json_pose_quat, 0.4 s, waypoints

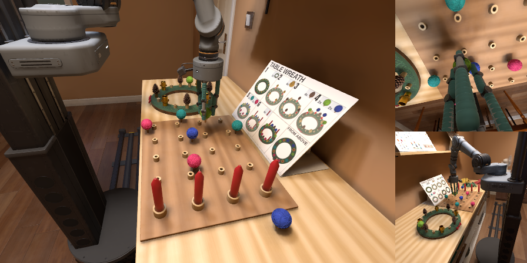R 492 -65 115, 1 0 -100, 51 -86 1, 43. Base. Camera 309 -669 457, 20 80 -56, 97 -23 3
{"arm": {"position": [0.492, -0.065, 0.115], "rotation": [0.003, 0.964, 0.267, 0.004], "gripper": 0.043}, "base": [0.000, 0.000, 0.000]}

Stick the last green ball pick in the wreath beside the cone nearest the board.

{"arm": {"position": [0.507, 0.076, 0.164], "rotation": [0.002, 0.972, 0.237, 0.001], "gripper": 0.039}}
